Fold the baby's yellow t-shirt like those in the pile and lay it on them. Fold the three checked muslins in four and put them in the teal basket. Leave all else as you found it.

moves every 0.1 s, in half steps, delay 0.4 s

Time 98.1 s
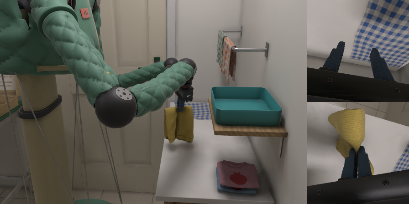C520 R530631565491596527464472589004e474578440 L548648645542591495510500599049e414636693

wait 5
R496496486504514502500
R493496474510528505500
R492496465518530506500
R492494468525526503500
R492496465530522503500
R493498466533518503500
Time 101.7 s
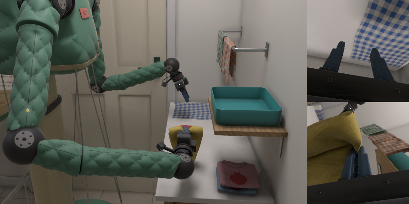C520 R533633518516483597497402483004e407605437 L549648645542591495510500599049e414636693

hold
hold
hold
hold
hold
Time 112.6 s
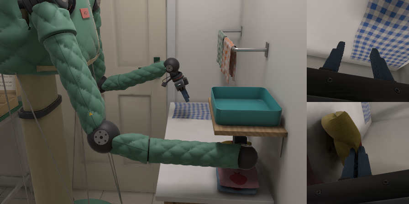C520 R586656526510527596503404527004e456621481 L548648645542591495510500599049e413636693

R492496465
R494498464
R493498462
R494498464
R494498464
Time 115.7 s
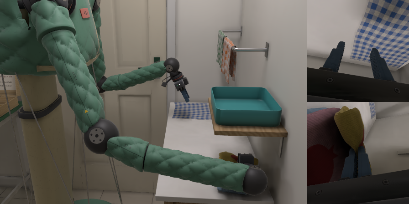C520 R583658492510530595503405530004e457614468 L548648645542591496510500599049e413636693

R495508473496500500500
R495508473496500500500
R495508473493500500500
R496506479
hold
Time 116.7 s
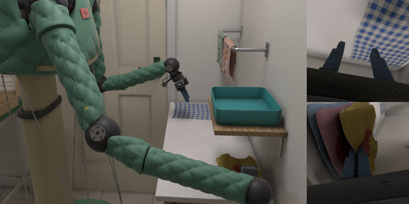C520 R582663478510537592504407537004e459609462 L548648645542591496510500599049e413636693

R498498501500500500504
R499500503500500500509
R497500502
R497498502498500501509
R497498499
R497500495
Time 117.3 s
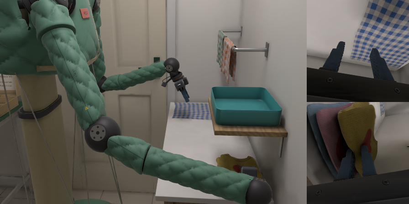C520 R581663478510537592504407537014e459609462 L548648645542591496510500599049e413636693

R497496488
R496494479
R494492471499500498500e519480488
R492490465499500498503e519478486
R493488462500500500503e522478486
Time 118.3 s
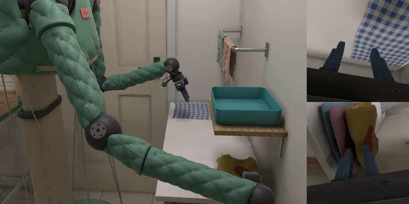C520 R580663468509537592504407537022e460606459 L548648645542591496510500599049e413635693

R444478485482502494500
R433480499476504491507
R425478511472504489500
R418478515469502488506
R418480515469502488500
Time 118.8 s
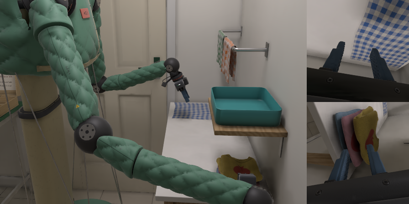C520 R573659459510542590503409542034e454604452 L549648645542591495510500599049e413636693

R427484515471504487507
R439488519471506487500
R455490523471508487506
R462492530470508486500
R469490538469508484506
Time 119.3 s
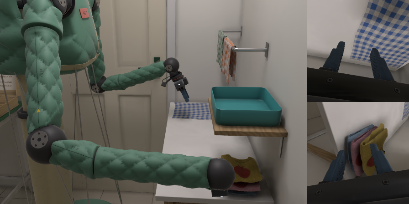C520 R553654461518564575497424565054e422606441 L548648645542591495510500599049e413636694

R473490547469508484500
R477492554469508484506
R480492562469510484500
R484492562472510485506
R488492564470510486500
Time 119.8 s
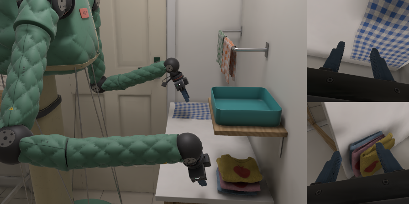C520 R542652468532579553494446584066e400603435 L548648645542591495510500599049e414636693

R491494562468508487505
R492494566469508491500
R494494570467510497505
R497492572469510500500
R500492568472508501500
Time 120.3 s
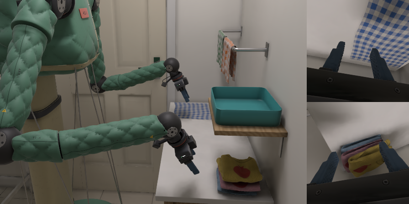C520 R538651484547584526496473596083e390605438 L548648645542591496510500599049e414636693

R500494542483506499500
hold
hold
hold
R498496501
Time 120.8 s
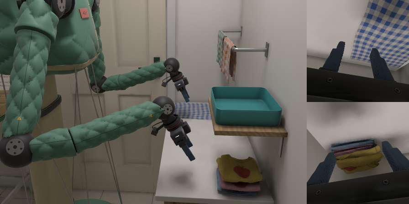C520 R538650501550587499503499600088e394616451 L549648645542591496510500599049e414636693

R499496503500498500496
R492488521499492498500 L492490498498492497500
R482478544497482495492 L481480493497478492500
R476470557495474491500 L474474488496472490500
R477466559495470491495 L473470486495470489500
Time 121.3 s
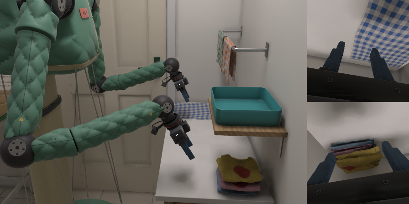C520 R537650501550586498503500600088e395617453 L548648645542591496510500599049e414636693

R480464559495472491500 L480468487495470489500
R486462558495472491496 L485466488496470490500
R489462558496472493500 L485464488496468490500
R491458555496472493496 L486462490495470489500
R490454556496472490500 L488458488497470488500
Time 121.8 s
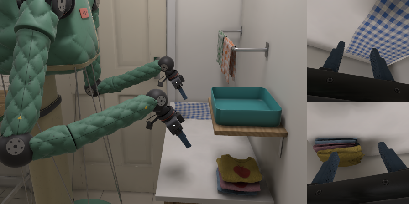C520 R533644513555584506484504599075e394615450 L544642642549587502490503599049e407638684

R490454553496472490495 L490456487498470489500
R495452553496472493500 L490454487495470489500
R497452549496472493496 L493454488495470489500
R498448550495472491500 L494452490495468489500
R497448549495472491495 L495450489496470490500e518502437
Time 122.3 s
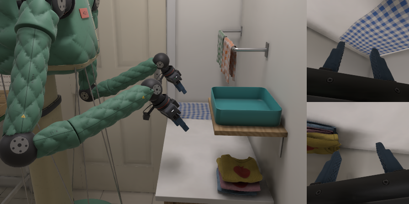C520 R531634528558580516460510591062e398612446 L541633638555582514463509592049e402641668

R500446545496472493500 L495450489496470490500e521500442
R498444543497472492497 L495448489497470488500e522500437
R498442543495472491500 L495444491495470489500e525498433
R499442540494474490500 L496444490495472489500e528496435
R505434539491478489500 L499438487492476486500e534496448
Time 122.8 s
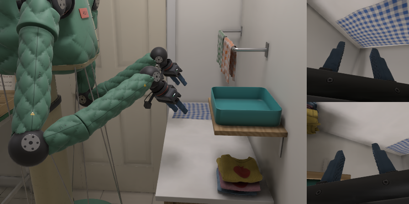C520 R530621540558577527440518578053e408609442 L539620635557578526441517579049e403642650

R509432537489482486500 L502434485489482486500e543498471
R514420538486484485500 L509422485486486485500e563498484
R521410538486486485500 L516412483485486483500e583498493
R527404535486486485500 L520406483485486483500e595494486
R528398534485486483500 L524398483486486485500e608488485
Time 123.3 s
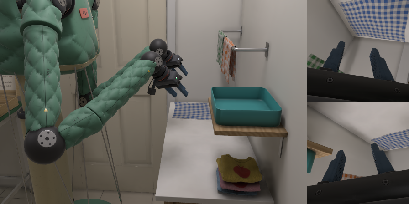C520 R531606550557574536426528561050e421606440 L539606631558573536426529561049e408641635

R532394532485486483500 L527394479486488485500e622482488
R533392531486486485500 L528394480486488485500e631478495
R536392532486486485500 L532394483485486483500e629470488
R538390531485486483500 L534392483485486483500e625460474
R540398527485488483500 L534396483483486484500e620454478
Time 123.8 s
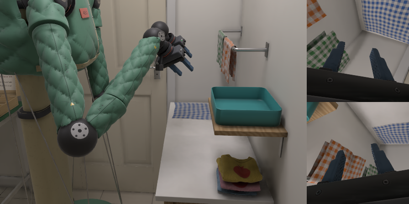C520 R538582559563570534424547546050e444603445 L544581626563569534424546546049e429640632

R541404524486488485500 L534404483486486485500e607452472
R541412521486486485500 L537412487486486485500e585454459
R540420520485486483500 L538420486485488483500e568456451
R539434514485486483500 L538434489485488483500e552462459
R538446512488486484500 L535446492485486483500e547470481
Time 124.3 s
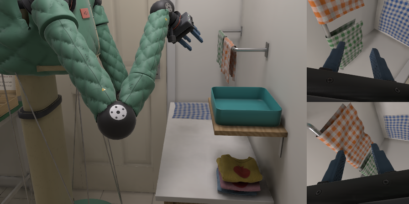C520 R549555566569565533427562530050e472592452 L554554620569565534427562529049e462631628

R534464510490488487500 L533464496487488487500e537478499
R534480505489490490500 L534480498491490489500e524486497
R533494503 L532496499494494494500e512492493
R531506500498498501500 L531506500498498501500e510492494
R531516500500498504500 L531514500499500506500e508494497
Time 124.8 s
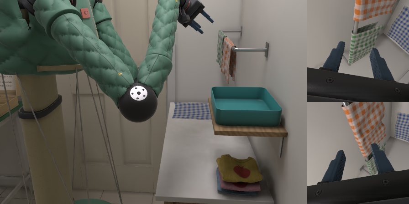C520 R560538569573559534434574512050e488579455 L564537617573559534434574511049e479621619

R532522499501500506500 L532522499500500507500
R531532497500500507500 L531532497501500506500
R532538499500500507500 L532538499501500506500
R532546499501500506500 L532548499501502506500
R531552500500500504500 L532552499500502504500e485512509
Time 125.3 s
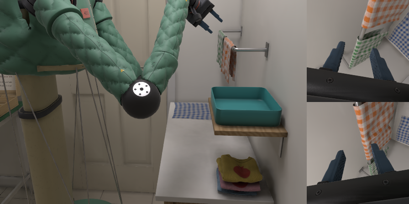C520 R570539569572560535434575506050e490576455 L574539616572560535434575506049e483618618

R522542501500500504500 L522542501499500503500e489510509
R508516502 L507516503
L499500503
L497496502
hold
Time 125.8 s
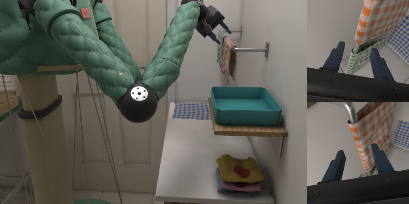C520 R579552568568564535430571507050e488580455 L583551615568564536430571507049e480620619

hold
hold
R499498506 L499498506
L497496507
L497496507
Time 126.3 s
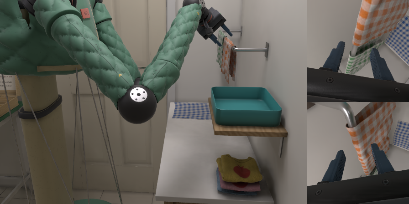C520 R579553568568564536429570507050e487581455 L583552615568564535430571507049e479621619

hold
hold
R506506501500500500497 L506506501
R514514501500500500495 L516516499500500500496
R519520500 L522522501
R520518502 L522520501500500500493
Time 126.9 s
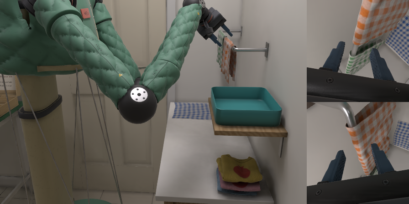C520 R579553568568564536429570507050e488581456 L584552615568564535430571507049e479621619

R520518502 L519520500
R519518500499500498495 L519520500
R516518499 L519520500
R514516501 L517518501e505498509
R510510501 L510510501
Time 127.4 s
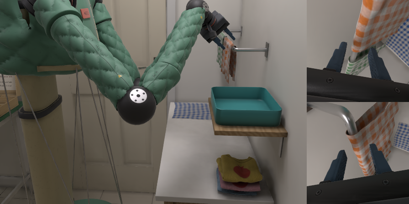C520 R583557568568564536429570507045e487582456 L588556615568564536430571507042e479621620

L504502502500500500497
hold
hold
hold
hold
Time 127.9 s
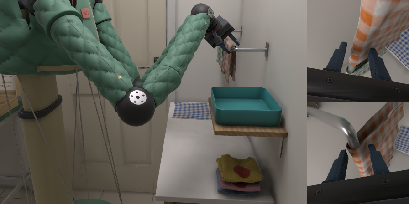C520 R588562567568564536430571507040e486583456 L593562614568564536430571507042e478622621

R498496504500500500497 L498496504500500500497
hold
L498498504500500500497
R498498504500500500497
L497498502499500498497
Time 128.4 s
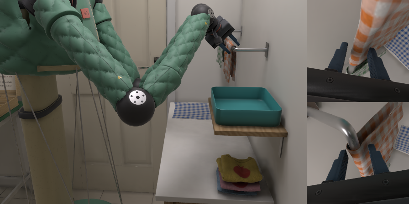C520 R588562567568564536430571507040e486583456 L593562614568564536430571507039e478622621

R497498502500500500497 L497496502
R497496502 L497496502500500500497
R497496502500500500497
R498496504 L499498503500500500497
R498498504500500500497
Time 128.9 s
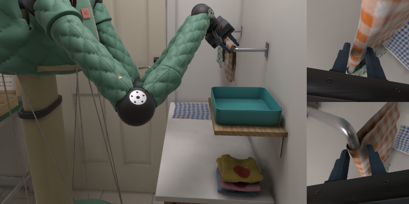C520 R588562567568564536430571507034e486583457 L593562614568564536430571507030e478622621

L498498504500500500497
R498496504500500500497
L497496502500500500497
R497496502500500500497
hold
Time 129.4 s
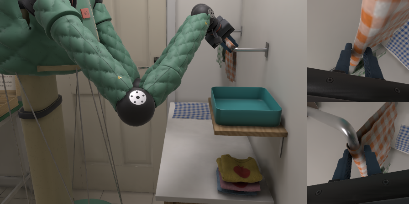C520 R588562567568564536430571507025e486583457 L593562614568564536430571507024e478622621

R497498502500500500497
hold
hold
hold
hold
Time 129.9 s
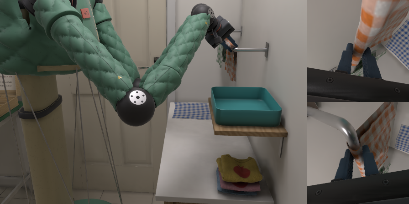C520 R588562567568564536430571507019e486583456 L593562614568564536430571507019e478622621

hold
R495496503 L495496503
R493494504 L493494504
R490492504 L492492503500500500497
R490490504 L490492504
R489490505 L490490504
R489488505 L489490505
R489490505 L490490504
